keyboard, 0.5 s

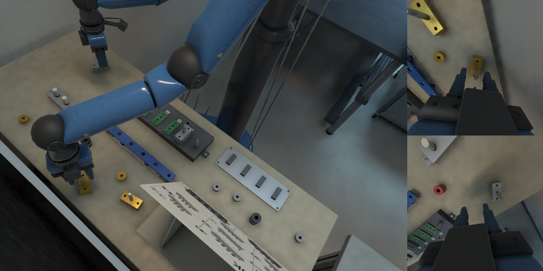R -268 676 714, 0 100 0, -40 0 92, 36. L -249 719 297, 0 100 0, -93 0 -36, 41. Base. Camera 1588, 11 84 53, 99 -13 0

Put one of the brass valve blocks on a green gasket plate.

L> f48 s1 e1
